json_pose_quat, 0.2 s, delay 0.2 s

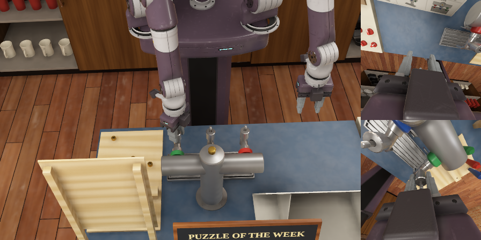R 385 -99 245, 0 0 -100, 84 -55 0, 28. L 353 315 317, -1 0 -100, -1 -100 0, 44. Base. Camera 1235 -33 1326, -64 -4 -76, 0 100 -5
{"right": {"position": [0.385, -0.099, 0.245], "rotation": [0.000, 0.880, 0.475, -0.002], "gripper": 0.028}, "left": {"position": [0.353, 0.315, 0.317], "rotation": [0.001, -1.000, 0.006, 0.004], "gripper": 0.044}, "base": [0.000, 0.000, 0.000]}

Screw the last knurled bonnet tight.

{"right": {"rotation": [0.000, 0.986, 0.167, -0.002], "gripper": 0.000}, "left": {"position": [0.352, 0.315, 0.317]}}
